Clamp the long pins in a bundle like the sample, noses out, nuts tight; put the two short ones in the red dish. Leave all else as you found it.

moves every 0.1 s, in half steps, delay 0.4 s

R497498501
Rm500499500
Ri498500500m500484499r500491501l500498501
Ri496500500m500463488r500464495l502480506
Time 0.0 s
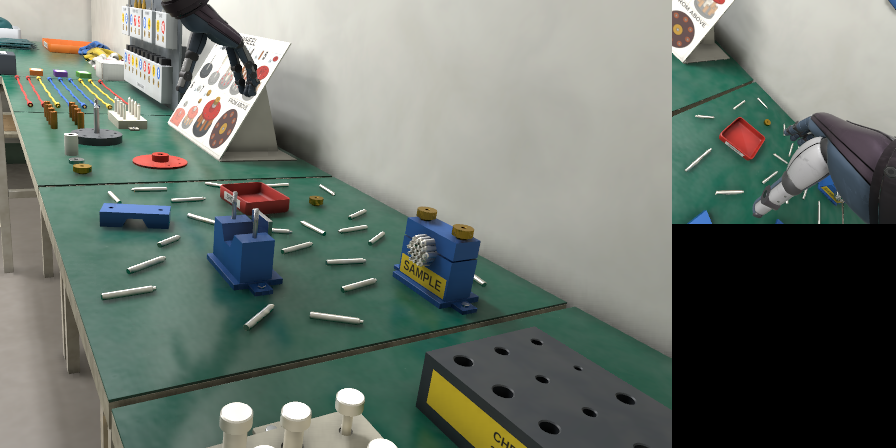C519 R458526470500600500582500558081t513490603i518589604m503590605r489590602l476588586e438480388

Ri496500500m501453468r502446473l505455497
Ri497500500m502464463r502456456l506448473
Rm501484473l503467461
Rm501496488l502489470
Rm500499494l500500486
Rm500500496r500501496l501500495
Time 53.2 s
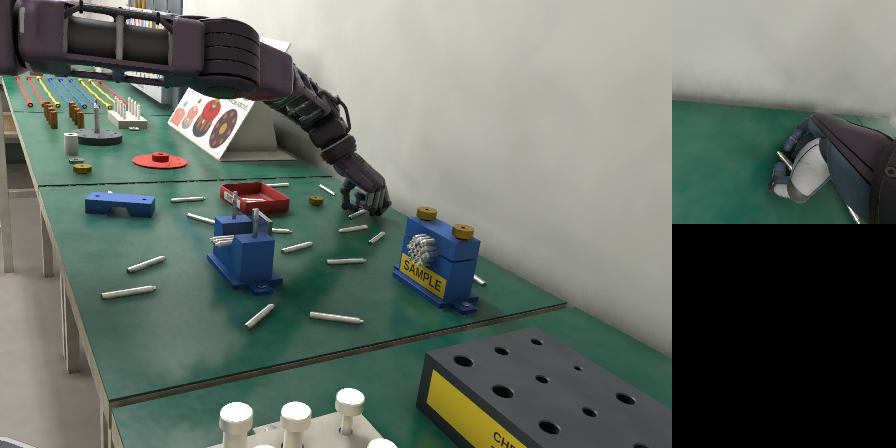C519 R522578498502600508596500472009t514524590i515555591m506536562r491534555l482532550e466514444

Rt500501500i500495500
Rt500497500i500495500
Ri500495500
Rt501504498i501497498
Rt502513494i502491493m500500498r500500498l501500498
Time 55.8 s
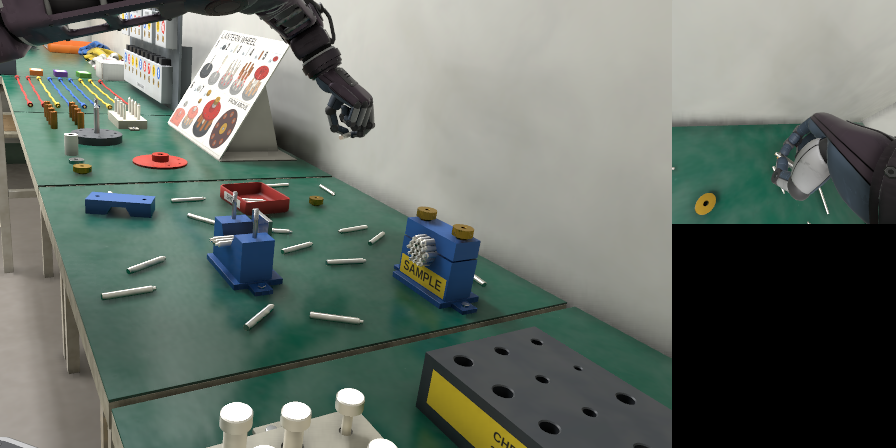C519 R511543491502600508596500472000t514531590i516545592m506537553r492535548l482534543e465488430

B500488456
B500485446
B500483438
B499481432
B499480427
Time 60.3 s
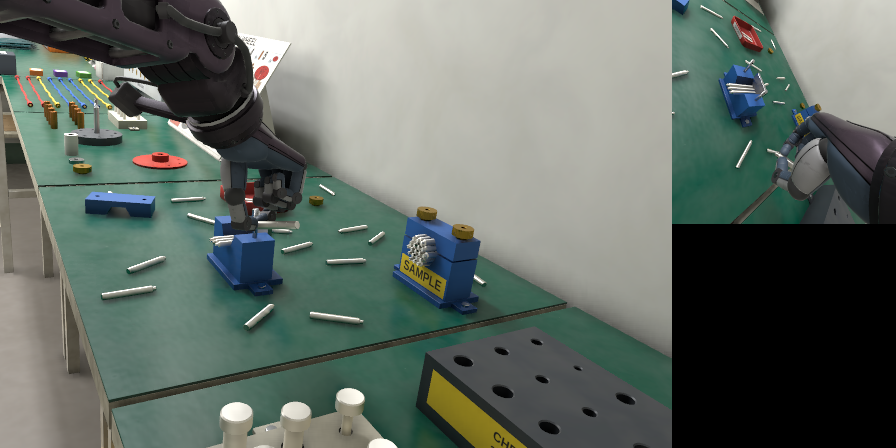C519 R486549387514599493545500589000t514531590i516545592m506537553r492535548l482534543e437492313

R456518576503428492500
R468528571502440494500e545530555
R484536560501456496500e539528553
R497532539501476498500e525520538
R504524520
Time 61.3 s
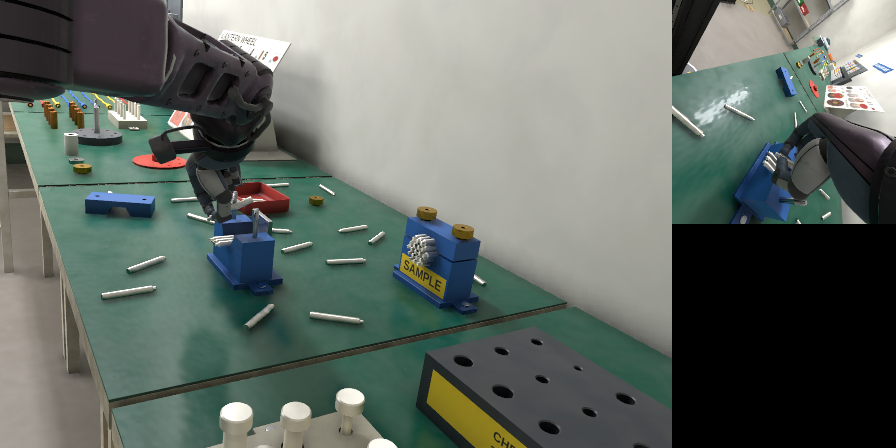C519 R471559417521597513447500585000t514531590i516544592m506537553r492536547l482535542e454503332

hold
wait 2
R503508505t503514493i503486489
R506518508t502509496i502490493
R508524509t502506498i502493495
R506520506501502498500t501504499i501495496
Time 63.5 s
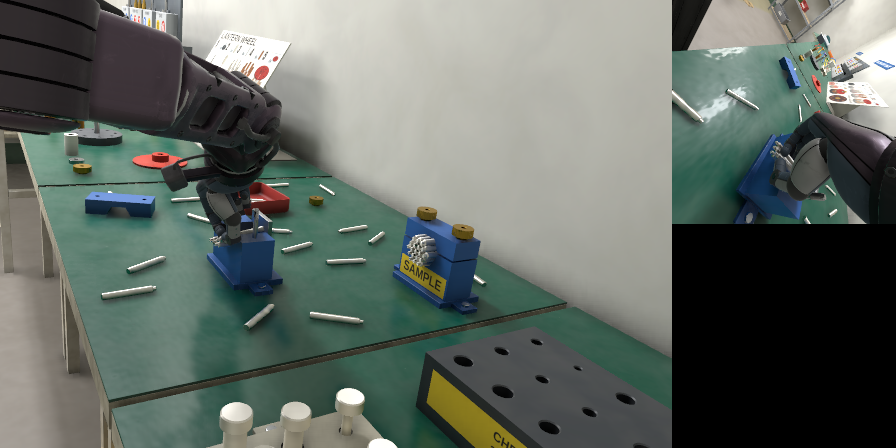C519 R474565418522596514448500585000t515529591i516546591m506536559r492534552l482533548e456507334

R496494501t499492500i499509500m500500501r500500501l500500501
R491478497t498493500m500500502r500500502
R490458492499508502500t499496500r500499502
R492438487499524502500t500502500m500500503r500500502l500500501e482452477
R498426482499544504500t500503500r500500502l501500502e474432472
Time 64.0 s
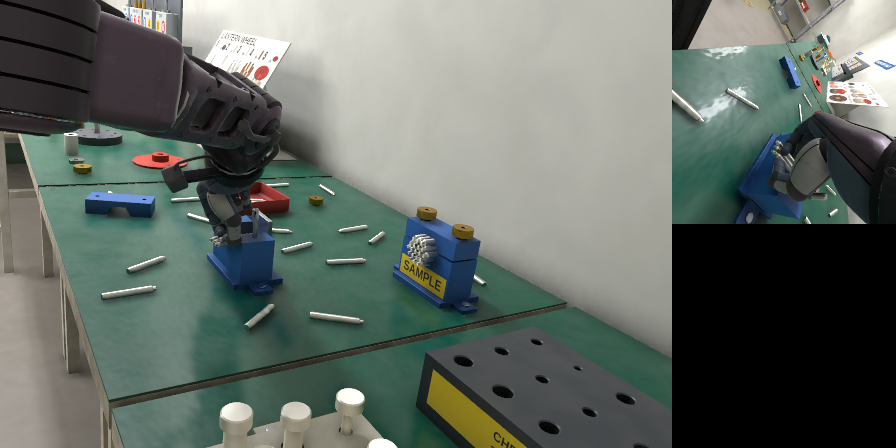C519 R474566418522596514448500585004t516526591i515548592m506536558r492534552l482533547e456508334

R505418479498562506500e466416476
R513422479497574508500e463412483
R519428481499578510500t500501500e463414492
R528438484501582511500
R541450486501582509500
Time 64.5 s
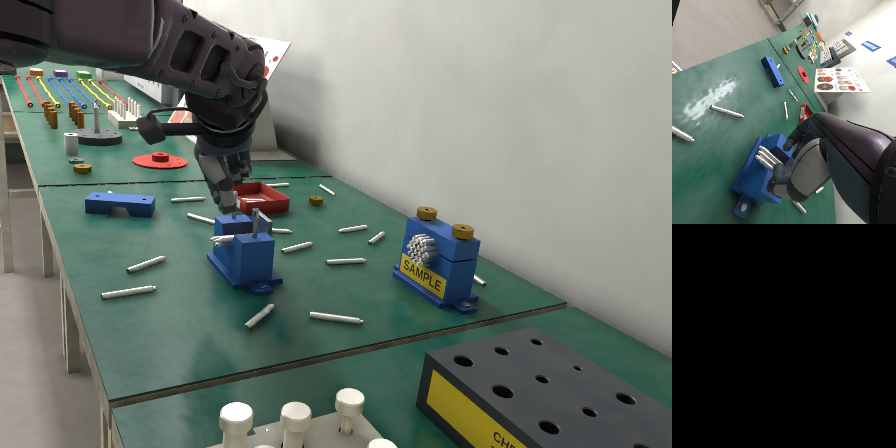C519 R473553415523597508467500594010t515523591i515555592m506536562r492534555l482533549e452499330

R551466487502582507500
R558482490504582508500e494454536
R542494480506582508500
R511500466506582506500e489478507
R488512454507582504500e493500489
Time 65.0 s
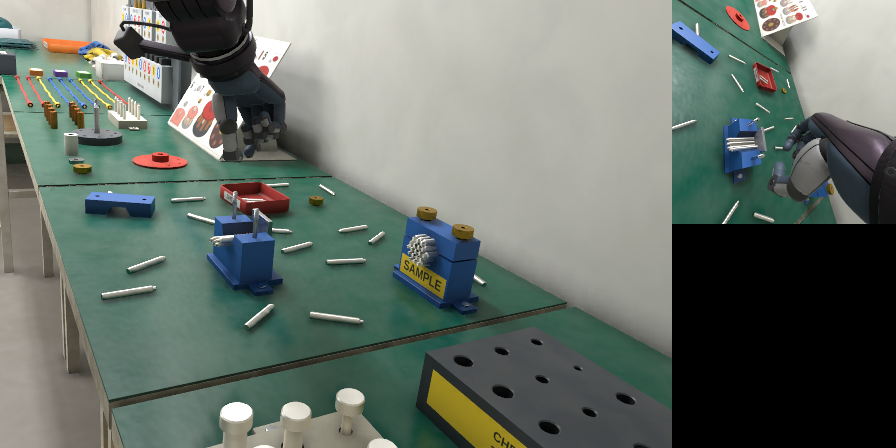C519 R481537409516599494534500594009t515524591i515555592m506536562r492534555l482533550e444479329

R482528454508584503500
R490546461508582503500
R499560470508582503500
R506568475508580503500
R511572479508576501500e538526544
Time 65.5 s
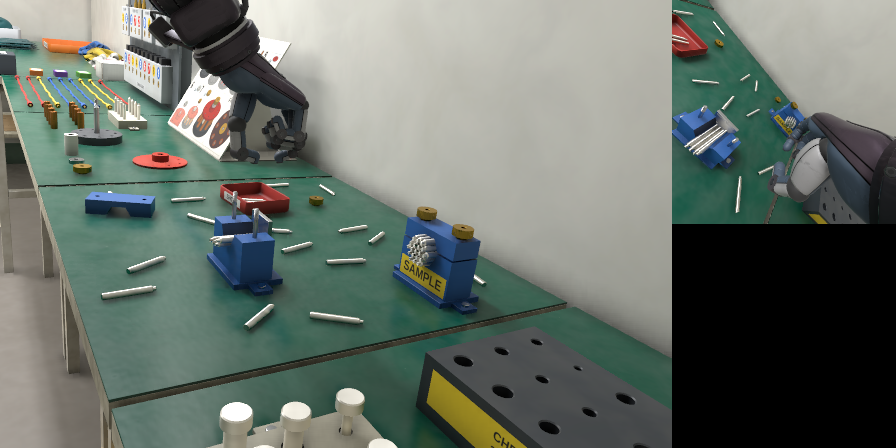C519 R486537401505600492587500550009t515524591i515555592m506536562r492534555l482533550e442472333

R513570481507566498500e534522549
R510566489505556497500e532526544
R508552496504538499500e525530532
R504538501
R501522503500506500500
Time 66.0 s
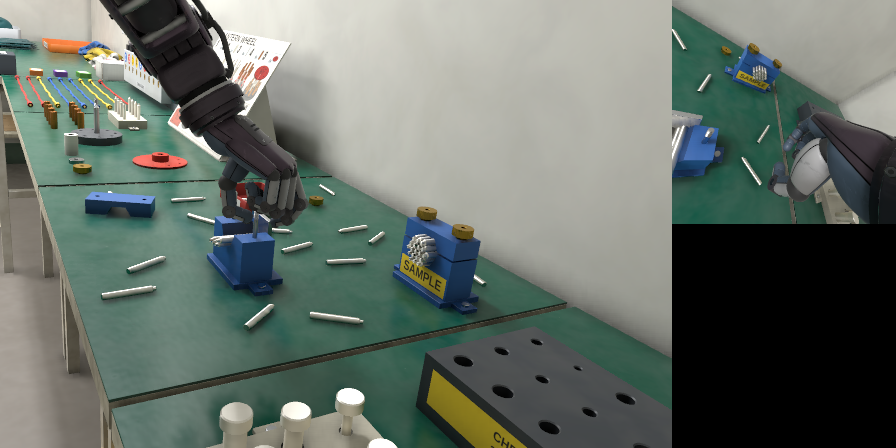C519 R487553394500600498599500485009t515524591i515555592m506536562r492534555l482533550e448477338

R499512504
R499506504
hold
R499500502
hold
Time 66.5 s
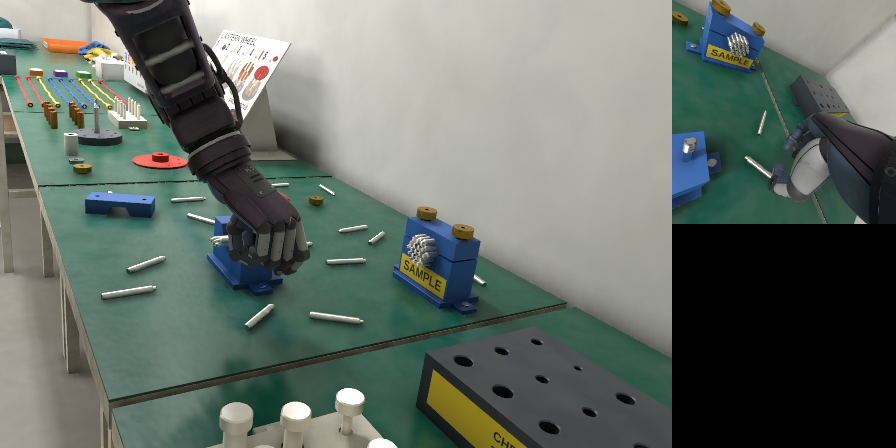C519 R488564393500600500593500463009t515524591i515555592m506536562r492534555l482533550e454483346

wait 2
R500518506
R504538514
R506552519
R506554519
R504548514e515530524
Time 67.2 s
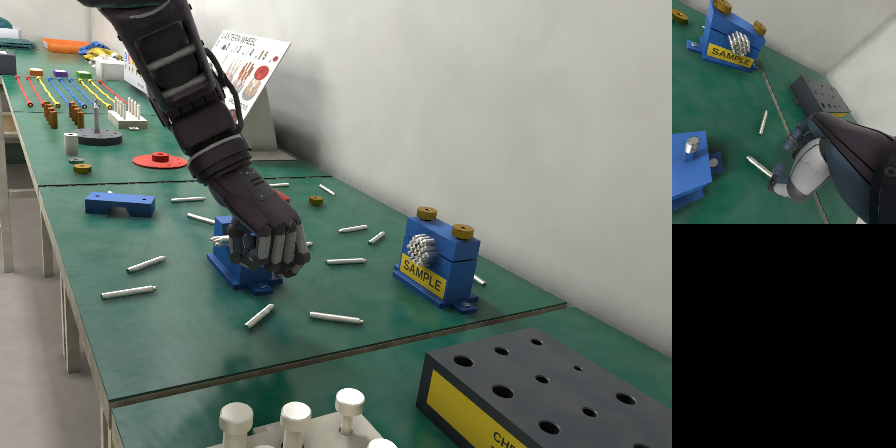C519 R489565393500600500593500463009t515524591i515555592m506536562r492534555l482533550e454484346

R501534509501500498500
R499518504
hold
hold
Rt500504500i500495500
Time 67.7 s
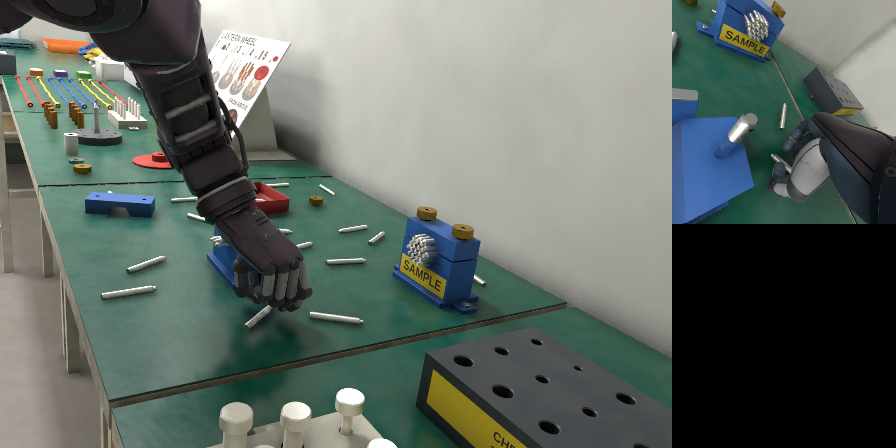C519 R490577397500600500593500463009t515524591i515555592m506536562r492534555l482533550e459492352

hold
hold
Rt500502500i501495501
Rt500502500
Ri501495500
Rt500497500i500495500
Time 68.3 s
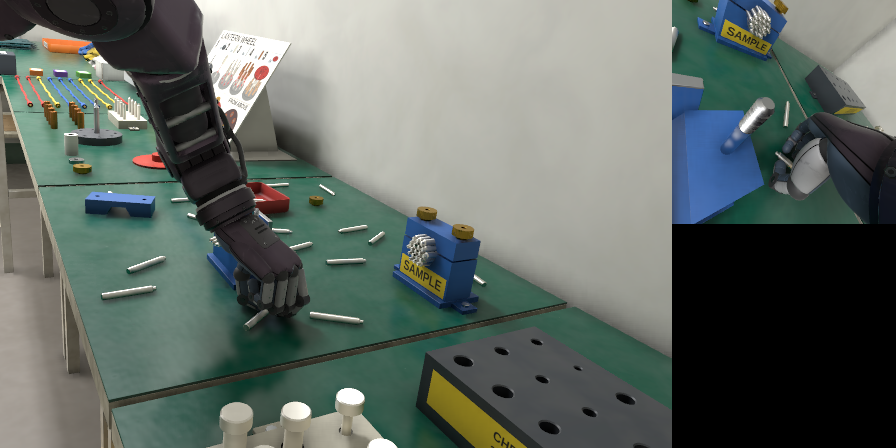C519 R490578397500600500593500463004t515527591i515551591m506536562r492534555l482533550e459493352

Ri500497500
Rt501508496i501494496m500500499r500500499l500500499
Rt502517491i503488491m500500497r499500497l500500498
R497498501t503521487i504484487
R499484502t502518489m500500497l500500498
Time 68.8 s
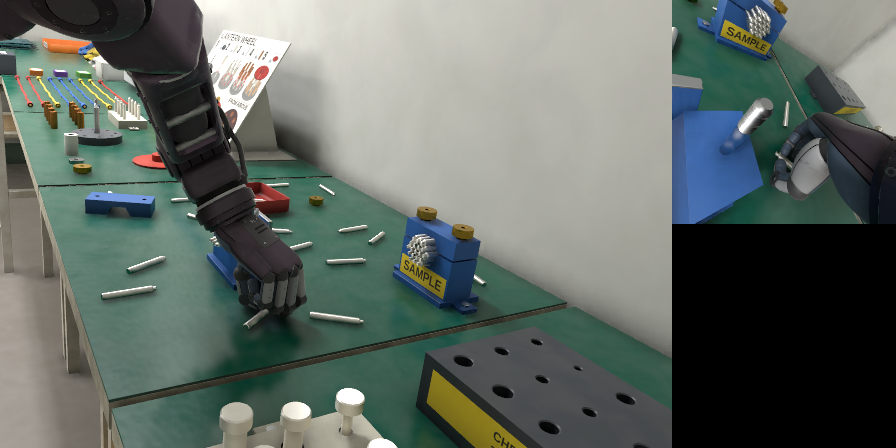C519 R490578397500600500593500462001t515527591i516546592m506536562r492534555l482533550e459493352

R499468502500498500500t502518490i504483487m500500497r500500498l501500498
R499446502498488499500r500500498
R497432501496474501500m500500497r500500498l500500498
R497428501495452503500
R497432503493432502500i504482486m500500497r500500498l500500498e468474432
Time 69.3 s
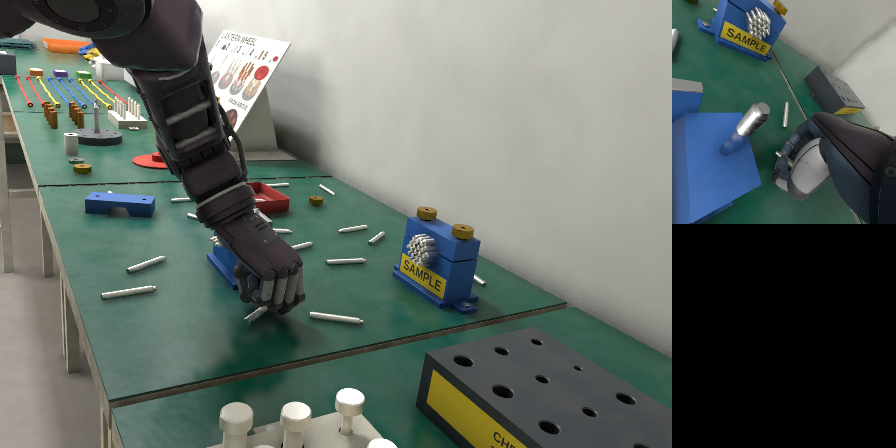C519 R490577397500600500593500463000t515531589i516545591m506536559r491534553l482533548e459493352

R496440505492420499500e468498420
R494446504490418499500
R486454510491416497500m500501499r500501498l500501499
R477460518491416497500e473502449
R471470522493416496500e478506459
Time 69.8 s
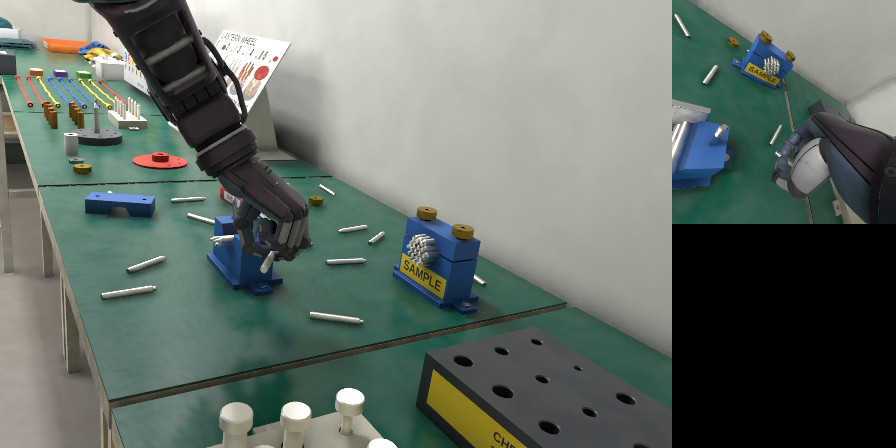C519 R490561397500600496600500499000t515531589i516545591m506536555r492534550l482533545e453484343

R468480525493418496500
R464486526494418494500m500501499r500501499l500501499
R461490527494418492500
R461492527496416492500
R461496529496416492500
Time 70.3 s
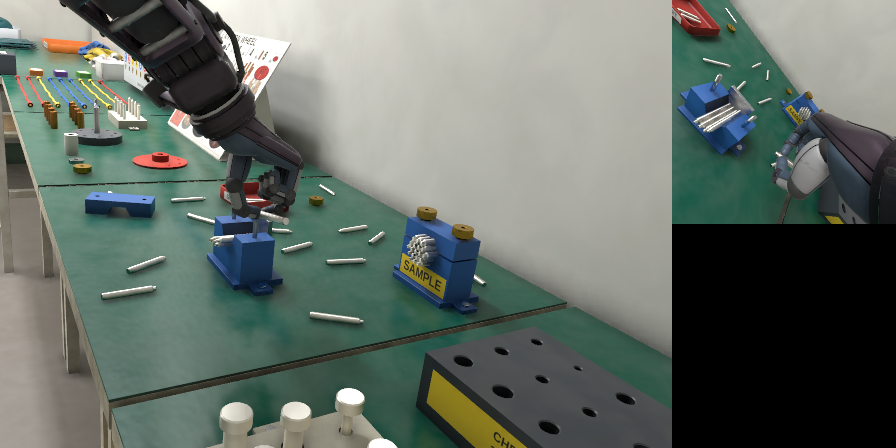C519 R486551400508599492576500566000t515531590i516544591m506537553r492535548l482534544e446483329

R460500531499416491500
R458504532499416491500
R460510537501420492500
R463518540503424492500e531552521
R480532540502442494500
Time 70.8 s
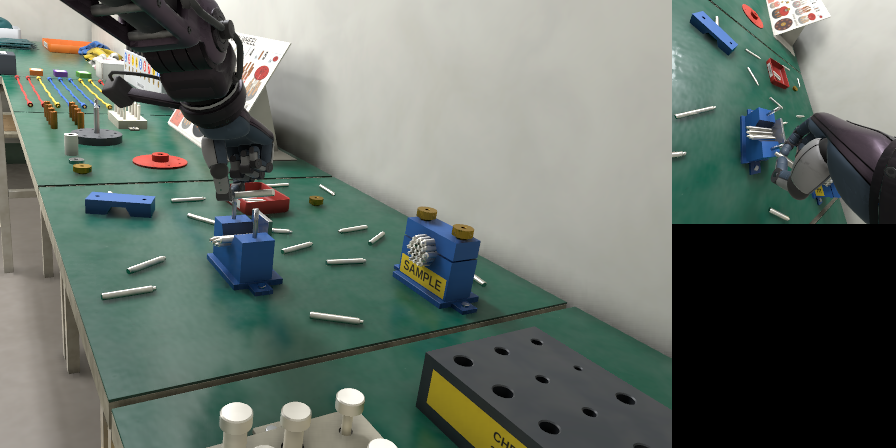C519 R477549407519598497515500599000t515531590i516544591m506538552r492535547l481535543e445483326

R495540534502460494500
R504536525501480498500
R508526513
R506514506
R505508504
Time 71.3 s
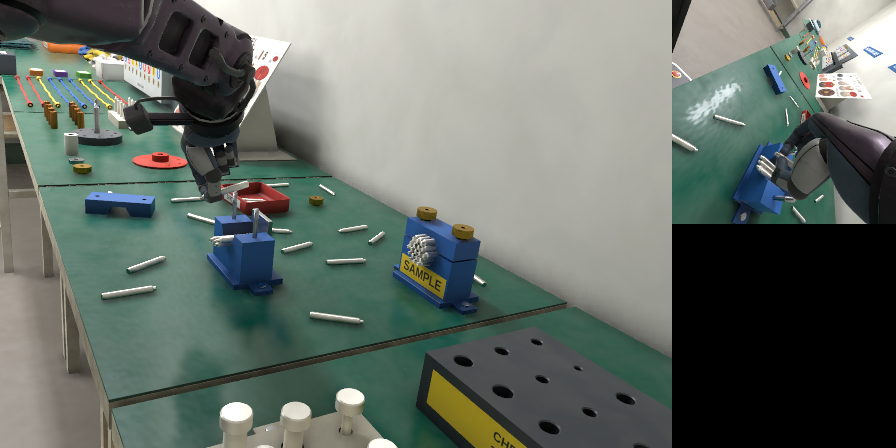C519 R469554416522597511456500590000t515531590i516544591m506538552r492535547l481535543e451495330

hold
R499502502501500498500
hold
hold
hold
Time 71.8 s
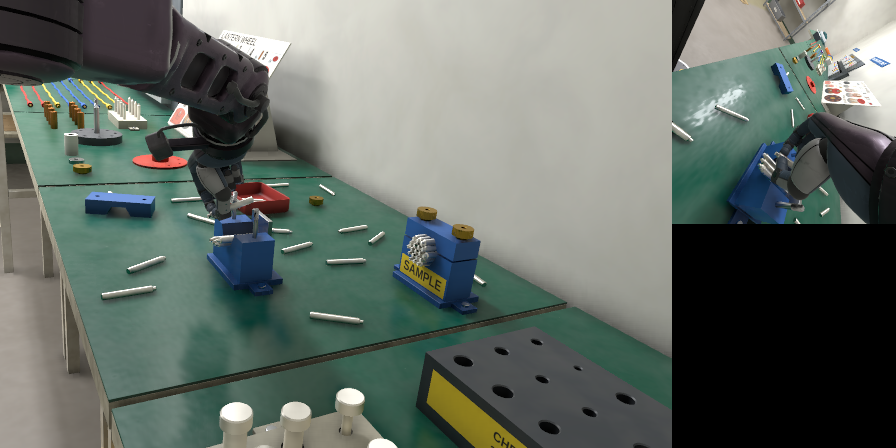C519 R471559419522597513451500587000t515531590i516544591m506538552r492535547l481535543e454501334

R503510505t501513493i503486489r500501500
R506518506t501509497i502490493
R508522507t501506498i502492495
R506520506t501504499i501494496
R503514505t500503499i501496496
R501506503t500502499i501497497m500499501
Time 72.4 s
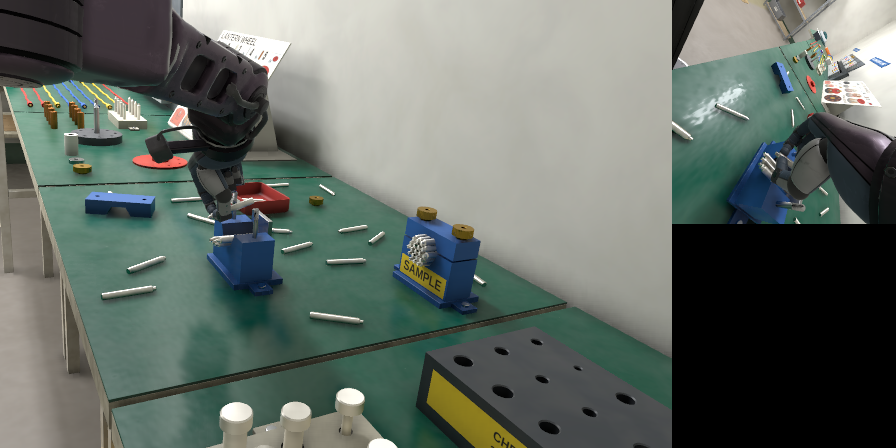C519 R472560419523596513451500587000t515531590i516544591m506538552r492536547l481535543e455501334

R499502502t500501500m500499502r500499501l501499501
R499502502i500498499m500499503r500499502l501499502
Rt500501500m500500503r500499503l501499503
Rm500500503r500499503
Ri500499499m499500503r500499503l500499502
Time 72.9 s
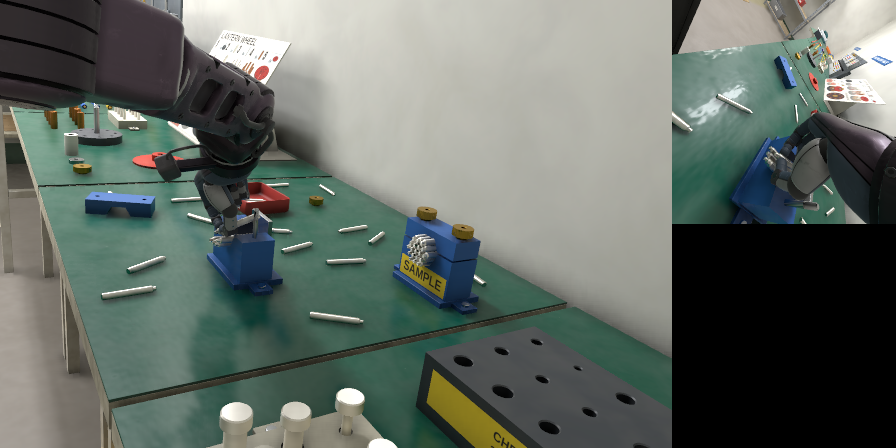C519 R473564420523597513451500587000t515530590i516545591m506538552r492536547l481535543e456504335

Rl500499502
Rt500501499m500500502r500500502
Ri500499500m500500501r500500501
R499500502t500499500i500500501m500500499r500500499l500501499
Rt500497500i500502500
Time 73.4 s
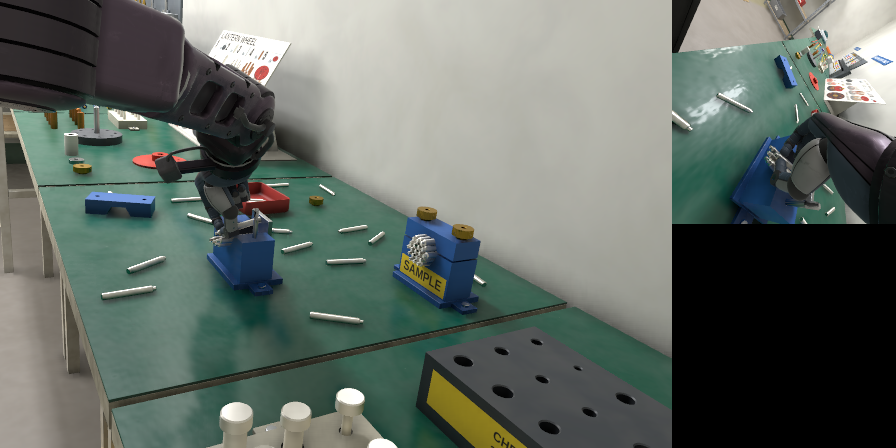C519 R473564420523596513451500587000t515529591i516545591m506537557r492535551l482534546e456504335

Rt500495500i499506500m500500499
R496492501t500494500i499509500m500500502r500500502l500500501
R491478497m500499503r500500502e495478496
R477464505499506502500t500499500m500500504e493466496
R461458521498518506500m500500503r500500502l500500501e494444511
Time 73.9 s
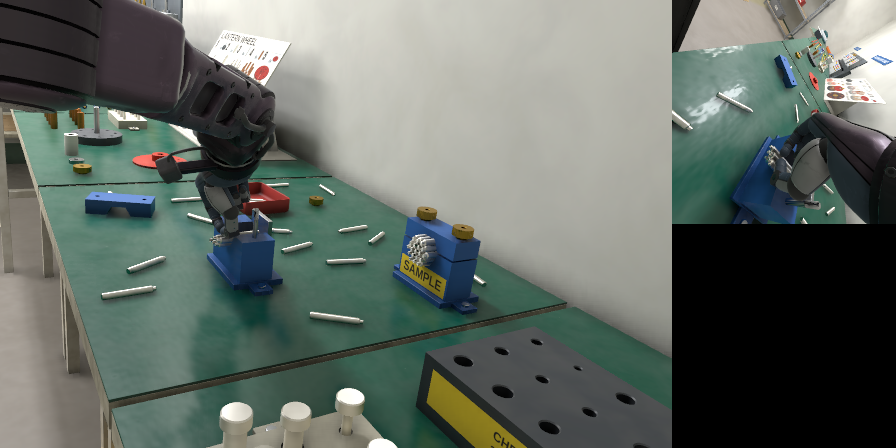C519 R474564420523596513451500587001t515528591i516546592m505537557r492534551l482534547e456504335

R451464547496532507500l500500501e500428538
R447480571494544511500m500500501l500500501e503402579
R450492585496552513500r500500501l501499502e493378622
R467498592499558516500e484388642
R487500595500560519500e493448622
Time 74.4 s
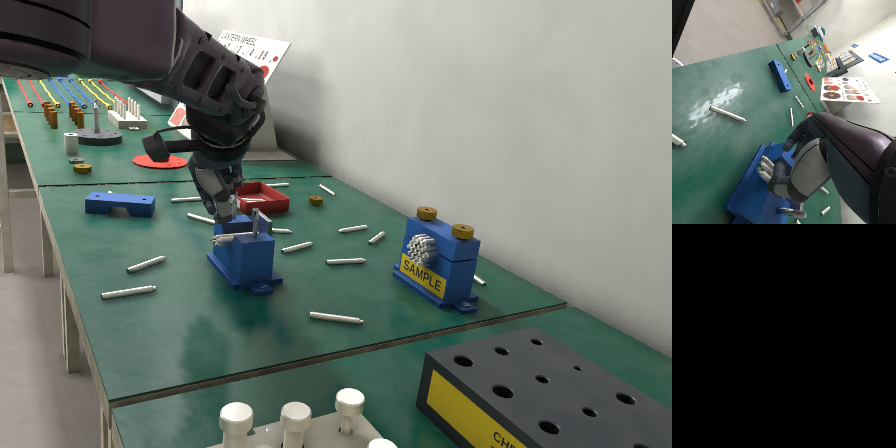C519 R470558421522597511456500590010t514523591i515555592m505536561r492534553l482534548e455498336

R504502602502564520500e516518592
R519504608502566518500e526552580
R521514600506560515500
R512530582505548510500
R503536554504532508500
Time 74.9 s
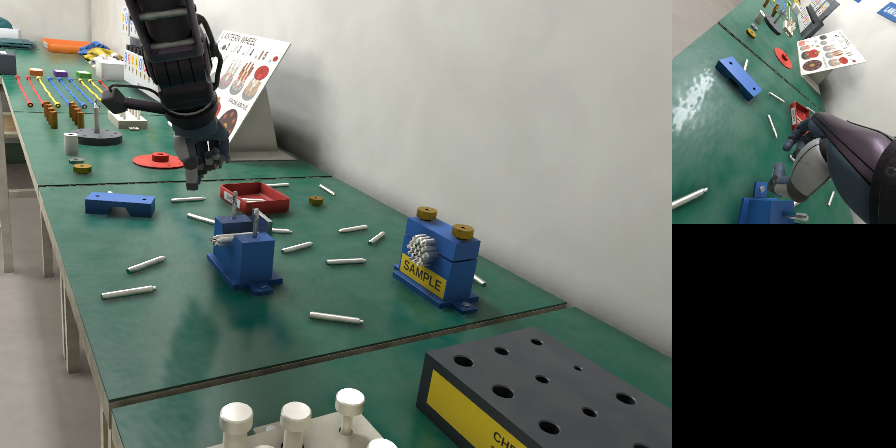C519 R460556441513599500497500600009t514524591i515555592m505536562r492534555l482533550e453475363

R502530526503518503500
R501520509
R499512502502504501500
R497506501
hold
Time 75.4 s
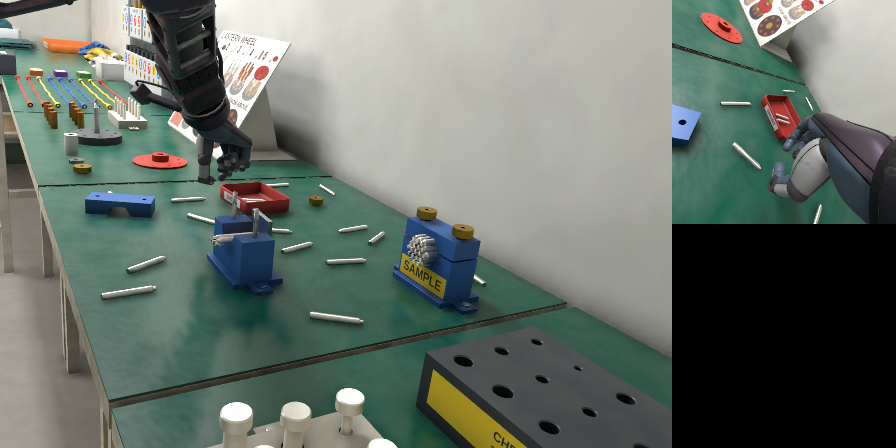C519 R463561462501600499540501592009t514524591i515555592m505536562r492534555l482533550e458486381

hold
R498520499
R498540499e514550496
R498554499
R500554500
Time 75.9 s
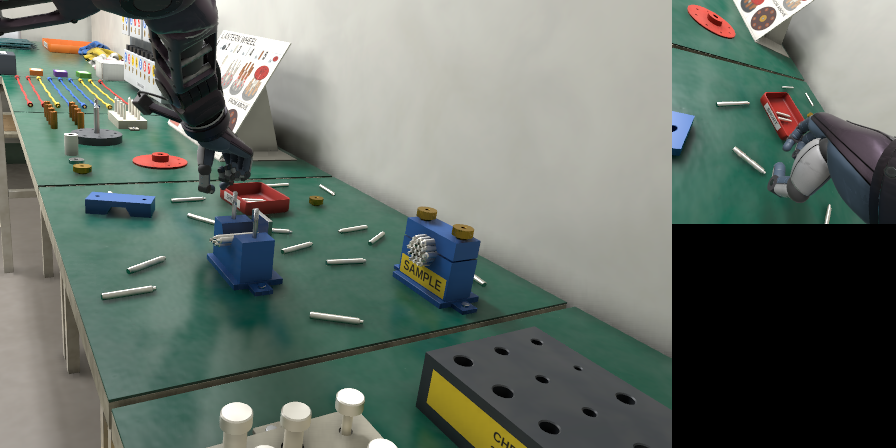C519 R463564464500600500544500590009t514524591i515555592m505536562r492534555l482533550e459490382

R500548500
R497536501
R497520501
hold
hold
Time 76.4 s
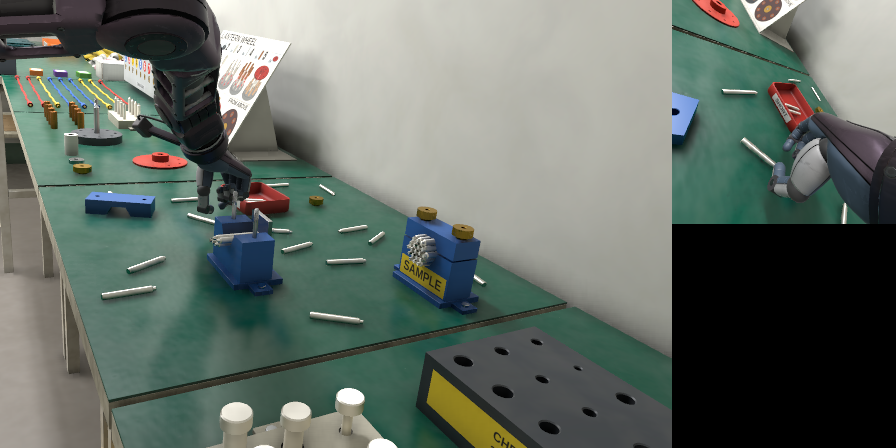C519 R463574463500600500544500590009t514524591i515555592m505536562r492534555l482533550e461500382

Rt500505500i500496500
hold
R498502499i500495500
Ri500496501
Ri500496501
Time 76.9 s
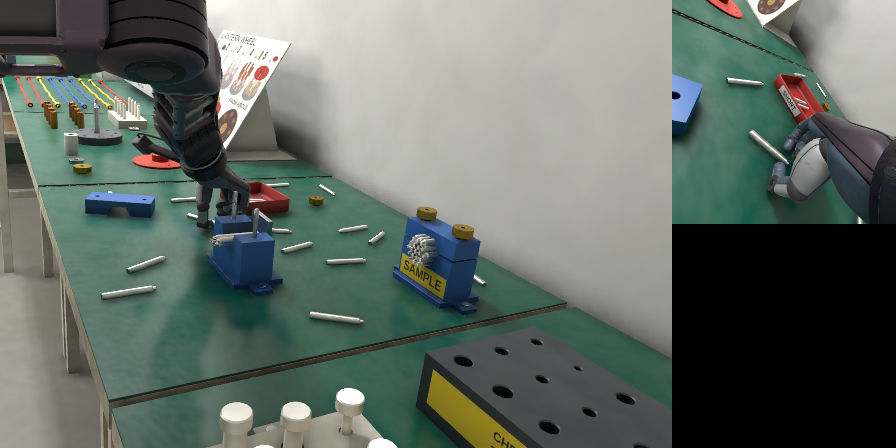C519 R463578464500600500544500590009t514524590i515555591m505536562r492534555l482533550e461504383

Rt500501500i500496500
Rt500496500i501495500
Rt500496500i501495500
hold
Rt501500500i500499500
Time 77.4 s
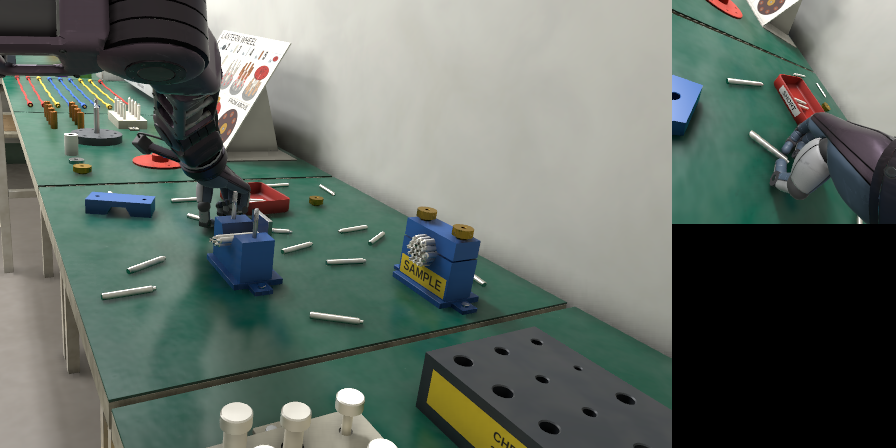C519 R463578464500600500544499590002t514529591i515549592m505536562r492534555l482533550e461504383

Rt501509496i501494496m500500499r500500499l500500499
Rt502517492i503487491m500500497r500500497l500500498
R498498499t503521488i504483487
R498484499t502518490m500500497l501500498
R499468497500502500500i504483487m500500497r500500498l501500498
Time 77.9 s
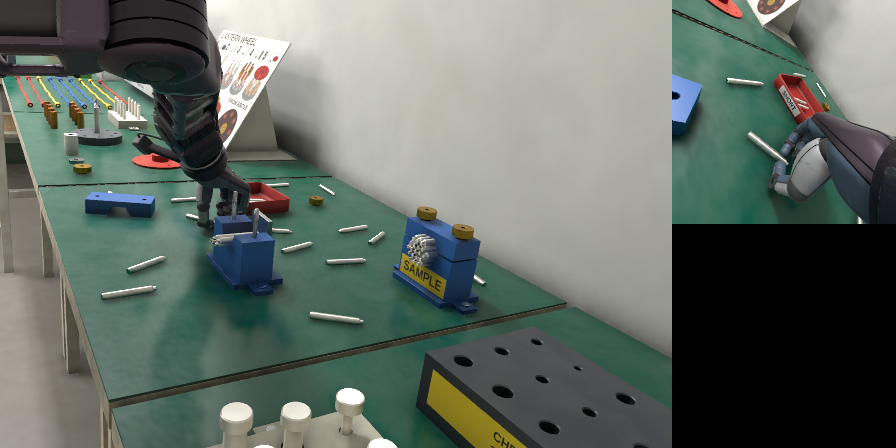C519 R463578464500600500544500590002t515526590i516545591m505536562r492534555l482533550e461504383

R493450483500512500500r500500498
R488438466500528500500m500500497r500500498l500500498e496456473
R484444448500550500500e496458469
R481456439500570500500m500500498r499500498l500500498e497470478
R481470437499580502500e496480492
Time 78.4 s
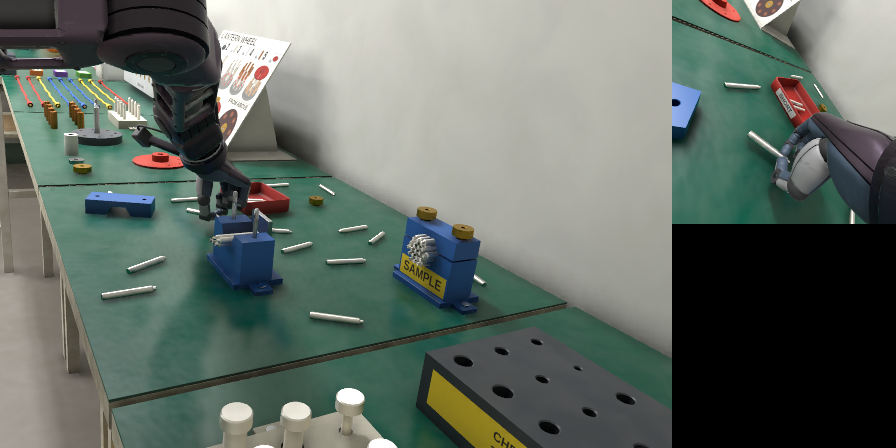C519 R463575463500600500545500589000t515530589i516544591m505537557r492534552l483533547e461502382

R482476439499584502500i504482486m500501498r500501498e490464511
R482482441500584500500e473434535
R483484444500584500500e466424545
R487482445500586500500e470444539
R491482446500586500500r499501499l500501499e472454533
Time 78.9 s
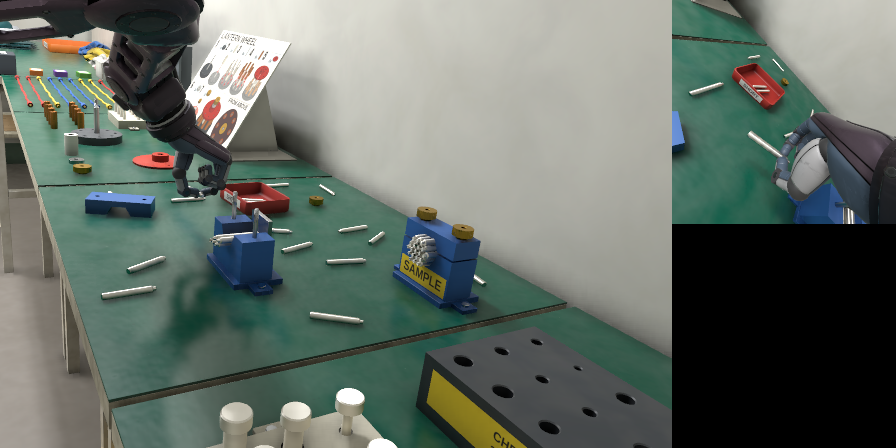C519 R459563449499600501583500556000t515531589i516544591m506537555r492534549l482533544e461493376

R496480444500586500500e466448531
R501478446500586500500e461444527
R508474446500584500500e465450516
R515474444500584500500e471458505
R527476444500582500500e478466497
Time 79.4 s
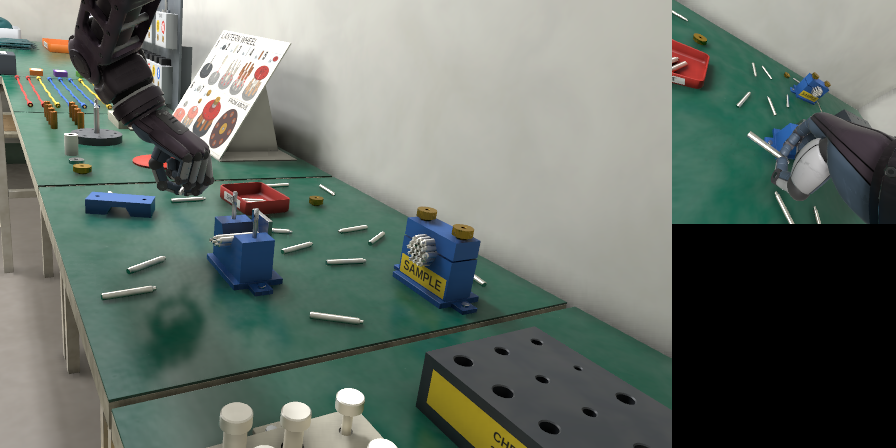C519 R456559435500600503599500486000t515530589i516544591m505538553r492535548l482533544e454480383

R538484449500576500500e487480496
R547506467498558499500e503504503
R545528486498538499500
R534534501500520500500
R519526506
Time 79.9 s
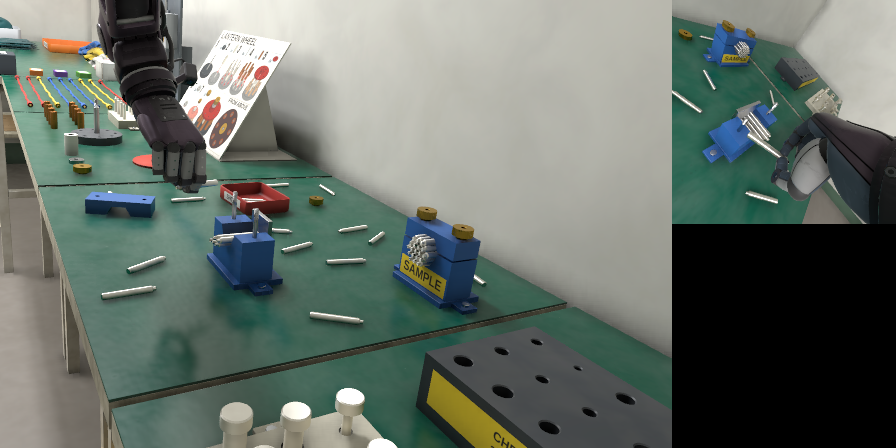C519 R460553421503600503566500425000t515530589i516544591m505538553r491536547l482534543e447468386

R508514507
R503508503
hold
R499502502
hold
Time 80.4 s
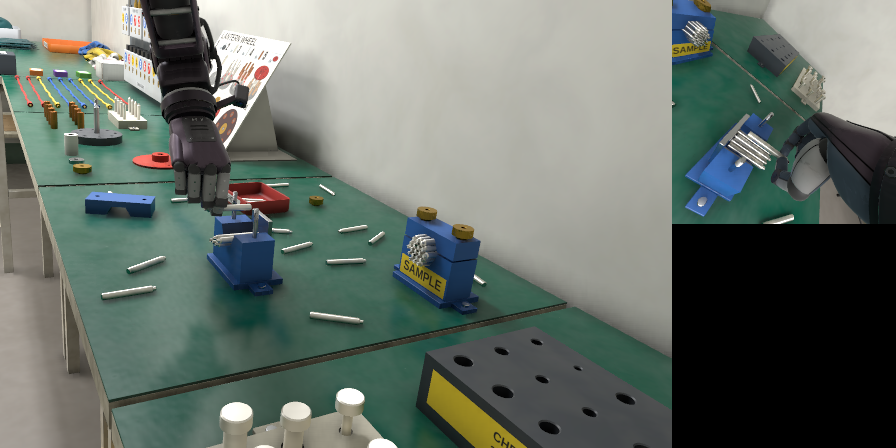C519 R469558418503600502545500411000t515530589i516544591m505538553r491536547l482534543e449472387

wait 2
R501508503t502513494i503486489m500500499r500501499l500501500
R505518504t501508497i502490493
R507522504t501505498i502492494e511524506
R507520504t500503499i501494496e511524504
R503514503t500502499i501495496
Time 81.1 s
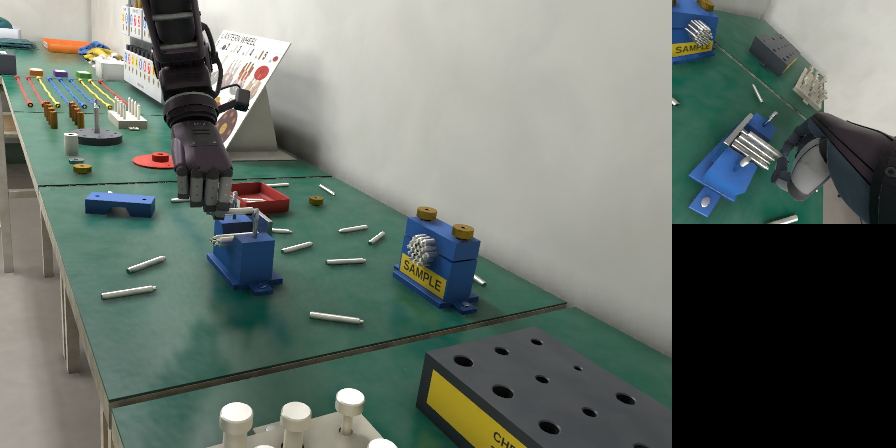C519 R469559419503600502545500411000t515530589i516544591m505538553r491536547l482534543e450473388

R501506503t500501500i501496497m500500501
R499502502i500497498m500500502r500499501l500500501
Ri500498499m500500503r500499502l500499502
Rt500502499i500499499m500499503r500499503
Rt500501499m500499503r500499503l501499502
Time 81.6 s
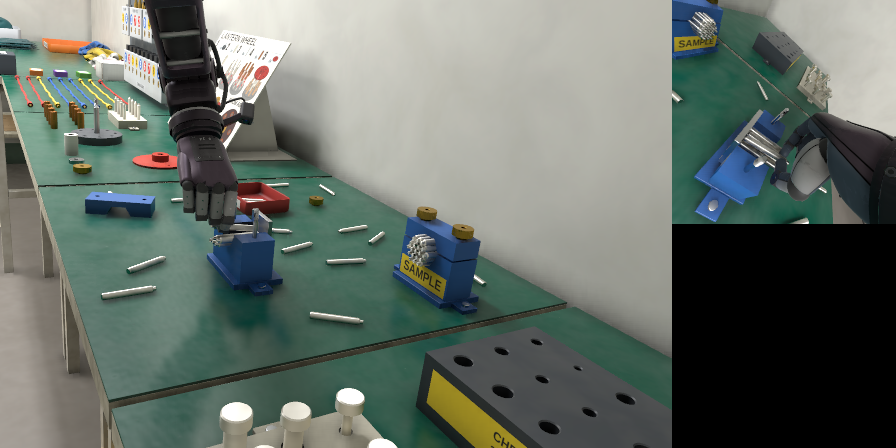C519 R471564419503600502545500411000t515529590i516544591m506538552r491536547l482535543e452477389

R497500501m500500503r500499503l501500502
Rm500500503l501500502
Ri500499500r500500502l500500502
Rm500500501r500500501l500500501
R500502500t500500501i500500499m500500498r500500499l500500499
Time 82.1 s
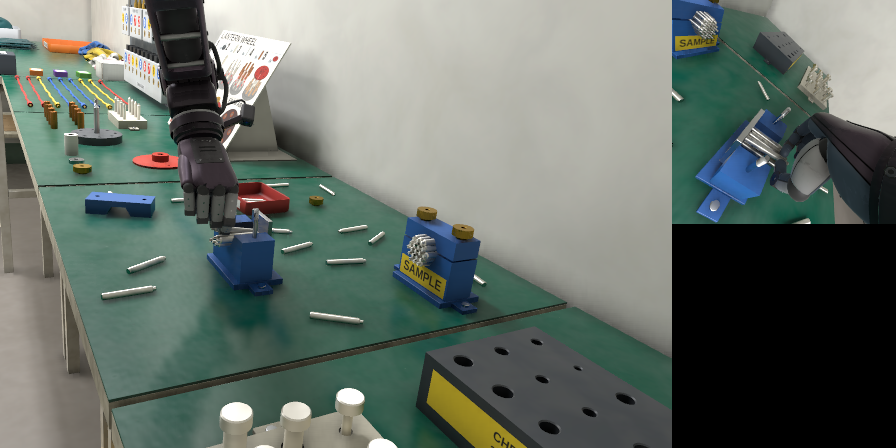C519 R471564420503600502545500411000t514528591i516544591m506537556r491535550l482534545e452478389

Rt500498500i500502499m500500498
Rt500495500i499505500
R496490499i499510501m500500502r500500501l500500501
R491476497t500498500m500499503l500499502
R492458493498492499500m500500504r500499503
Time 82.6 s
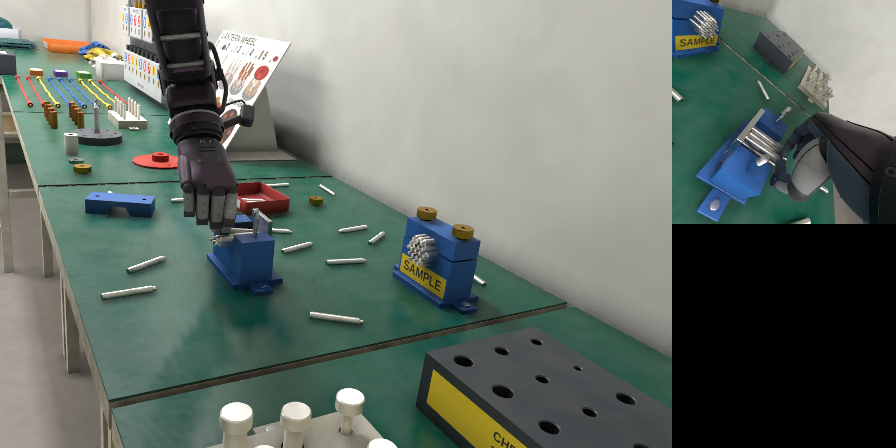C519 R471564420503600502546500411000t514528590i516544591m506537558r492534552l482534547e452478389

R500438487498476499500m500500503l501499502
R516428482500454500500m500501503r500500502e469434454
R534428482500436500500r500500502e463430441
R548440482499424502500l500500501e474450428
R559458486497420501500
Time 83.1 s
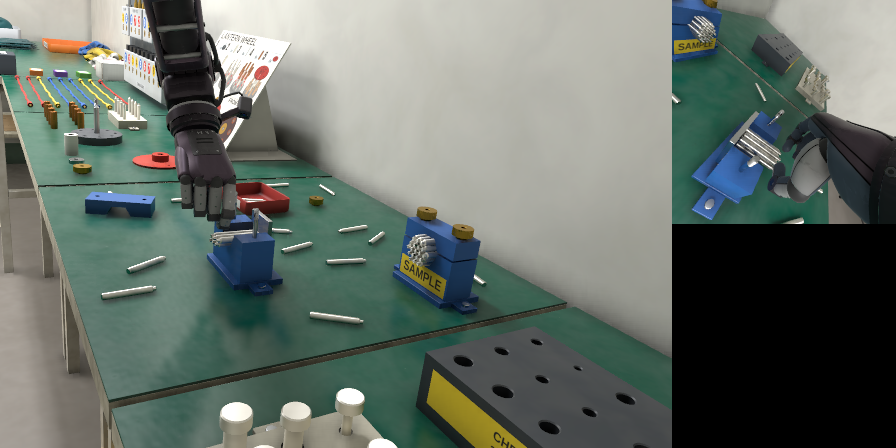C519 R470560419503600502547500412009t514524590i515554592m506536560r492534553l482533548e451475387

R565476488498418499500e514512403
R568488491498416499500e522534398
R566494491500416500500e520540403
R565498490500416500500e519554405
R561500487500418500500e517560413
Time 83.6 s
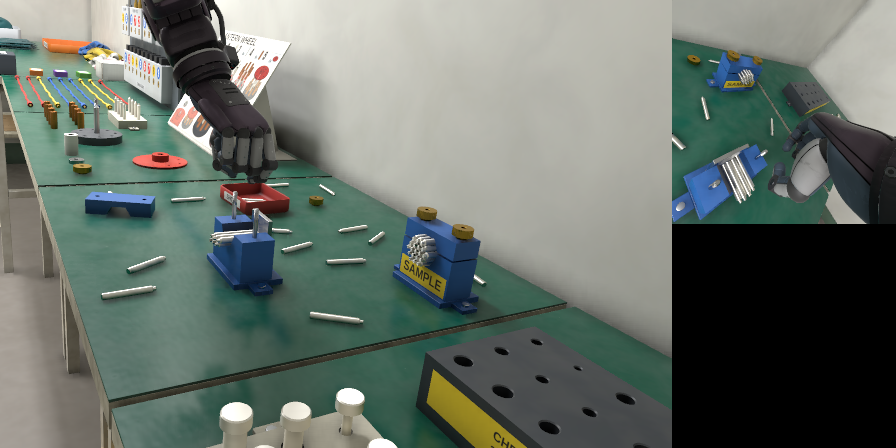C519 R480545415501600502586500449009t514524590i515554592m506537562r492534555l482532550e445462372

R561502481498416499500e511558423
R552502471499418497500
R539504460501418498500
R529514453501418498500e505588428
R528532455501418498500
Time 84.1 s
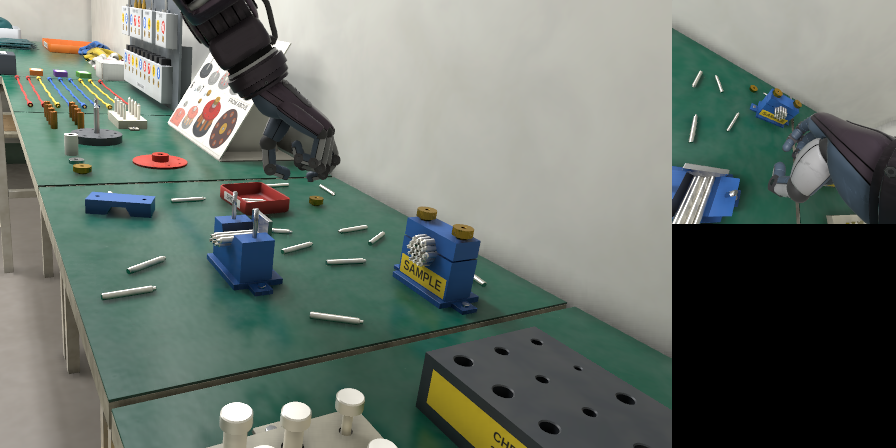C519 R496543412499600501598501518009t514524590i515554592m506537562r492534556l482532550e450473348

R530550461499418497500
R534560474499422497500
R531564483499428497500
R527560488499440497500
R520550492499456497500
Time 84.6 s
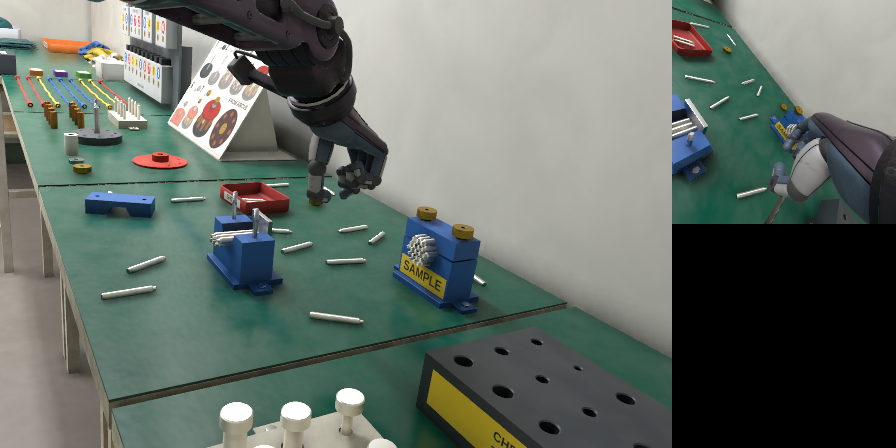C519 R506546402499600501563500577009t514524590i515554592m506537562r492534556l482532550e452491332

R512534496499474497500
R505520497499488497500
R503510499500494500500
R500506500
hold
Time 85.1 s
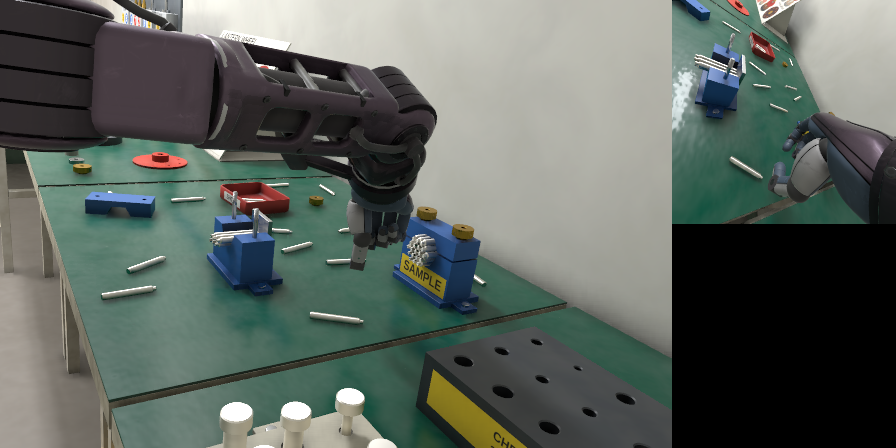C519 R514561397499600500513500599009t514524590i515554592m506537562r492534556l482532550e458511339

R499500502
hold
hold
R497518501
R497538501
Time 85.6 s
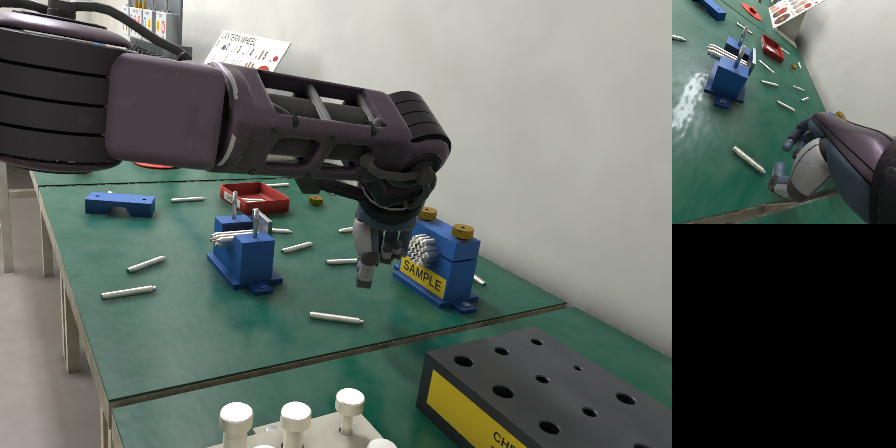C519 R515564396500600500507500600009t514524590i515554592m506537562r492534556l482532550e459514341

R497554501e499524504
R499554502499498497500
R499546502
R497534501
R497518501
hold
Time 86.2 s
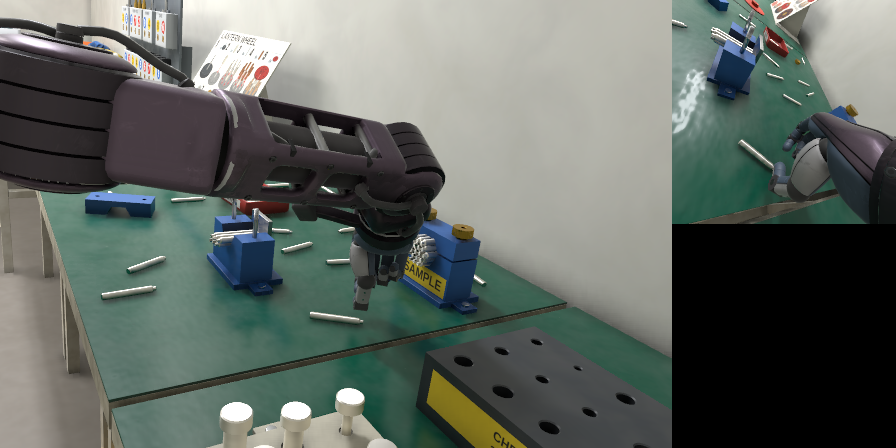C519 R515572396500600500507500600009t514524590i515554592m506537562r492534556l482532550e459517342

R497500501500500500500
Ri499501500
hold
Rt500505500i500496501
R499500502
hold
Ri500495500
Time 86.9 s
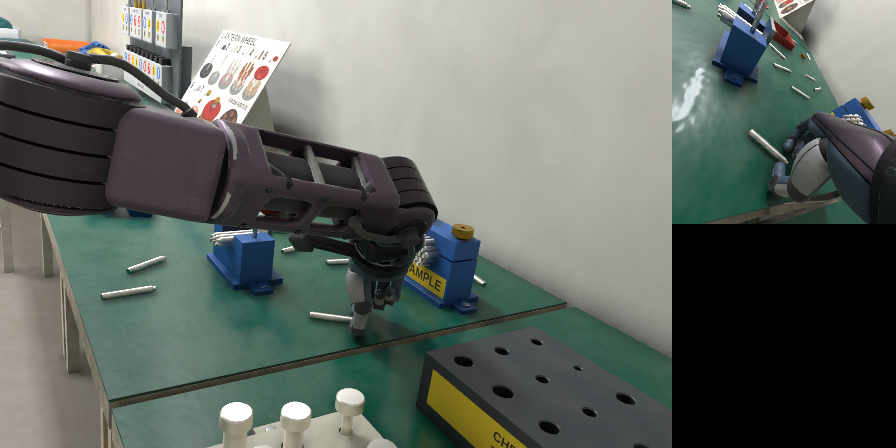C519 R515578396500600500506500600009t514524590i515554591m506537562r492534556l482532550e459521343

R498502499i501495500
Rt500496500i501495500
Ri500495500
Ri500495500
Rt500501500i500499500
